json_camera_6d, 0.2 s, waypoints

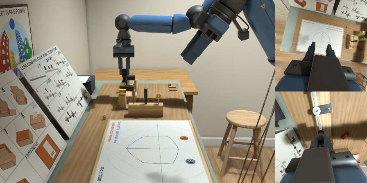R -61 -92 1314, 1 95 32, 100 -1 -1, 22. L 137 -95 759, -58 76 28, 2 -32 95, 40. Base. Camera 475, -1 -95 -32
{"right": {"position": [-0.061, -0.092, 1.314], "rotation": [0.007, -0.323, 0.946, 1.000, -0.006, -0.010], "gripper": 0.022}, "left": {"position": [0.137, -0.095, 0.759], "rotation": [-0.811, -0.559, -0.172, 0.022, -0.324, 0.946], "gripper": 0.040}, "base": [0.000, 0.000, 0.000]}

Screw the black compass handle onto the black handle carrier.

{"right": {"position": [-0.061, -0.091, 1.313], "rotation": [0.459, -0.288, 0.841, 0.888, 0.147, -0.435], "gripper": 0.000}, "left": {"position": [0.137, -0.095, 0.759], "rotation": [-0.811, -0.559, -0.172, 0.022, -0.324, 0.946], "gripper": 0.040}, "base": [0.000, 0.000, 0.000]}
